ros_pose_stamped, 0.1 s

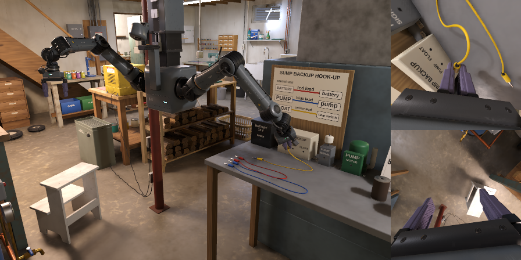R 581 -264 358, 5 4 -100, 69 -72 0, 94. L -143 738 100, -60 -9 -80, 64 -66 -40, 13. Base. Camera 1191 1329 653, -70 -65 -31, -68 73 -1
right_pose: {position: {x: 0.5806, y: -0.2638, z: 0.3578}, orientation: {x: -0.927, y: -0.374, z: -0.031, w: 0.011}}
right_gripper: {position: 0.0940}
left_pose: {position: {x: -0.1430, y: 0.7376, z: 0.1004}, orientation: {x: -0.858, y: -0.403, z: 0.305, w: 0.089}}
left_gripper: {position: 0.0126}
base: {forward: 0.0000, left: 0.0000, turn_left: 0.000}

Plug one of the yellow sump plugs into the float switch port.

right_pose: {position: {x: 0.5806, y: -0.2639, z: 0.3579}, orientation: {x: -0.927, y: -0.374, z: -0.031, w: 0.012}}
left_pose: {position: {x: -0.1468, y: 0.7562, z: 0.1031}, orientation: {x: -0.874, y: -0.346, z: 0.311, w: 0.140}}
left_gripper: {position: 0.0000}
